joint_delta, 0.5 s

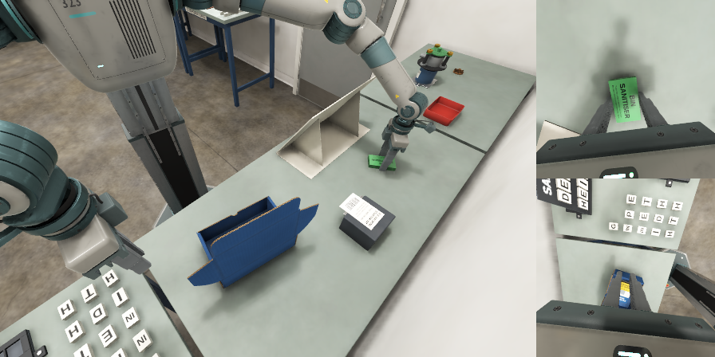R joints 85 36 -83 104 -91 91 -32, 600 -151 302, 0 7 -100, -99 -16 -1, 17. L joints 67 60 -107 50 -74 55 -149, 559 695 14, 0 0 -100, 71 -70 0, 57. Torso joints 907. Base. Camera 856 -40 723, -53 34 -78, 55 84 -1

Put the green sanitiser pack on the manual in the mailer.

R500500500502499499499490 L501501499504498500503496 B500500500
